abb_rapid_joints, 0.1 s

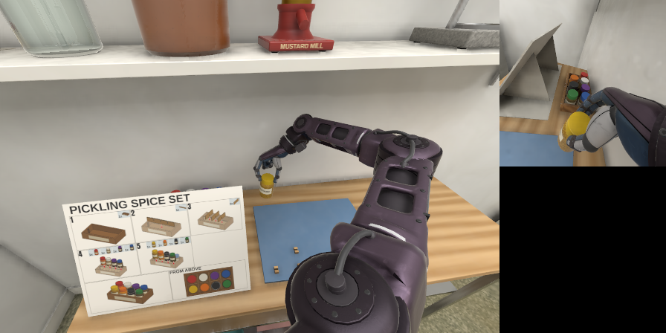R joints 66 96 -77 81 135 -66 -45, 366 -465 187, -15 32 -94, 91 41 0, 35, tips 13 12 104, 20 59 105, 5 60 105, -8 34 49, -18 33 44. Torso joints 655. Base. Head -50 38. Camera 106 -70 609, 51 -60 -62, -76 -64 0
MoveAbsJ [65.8,96.1,-76.5,80.7,135.0,-65.9,-45.4], vmax, fine, tool0;
g_MoveTo 35.5;
Set_thumb [12.8,11.7,104.4];
Set_index [20.0,59.2,105.1];
Set_middle [4.9,60.4,105.1];
Set_ring [-7.9,33.9,48.5];
Set_little [-17.8,33.0,44.1];
Set_torso [655.5];
Set_base [0.0,0.0,0.0];
Set_head [-49.9,38.3];

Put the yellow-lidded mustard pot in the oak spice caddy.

MoveAbsJ [67.2,87.3,-72.9,77.7,129.2,-67.4,-40.9], vmax, fine, tool0;
g_MoveTo 20.5;
Set_thumb [13.8,29.6,101.4];
Set_index [19.0,51.6,103.2];
Set_middle [5.4,51.7,102.2];
Set_ring [-8.9,34.9,47.5];
Set_little [-17.8,34.0,43.1];
Set_base [0.2,0.0,0.0];
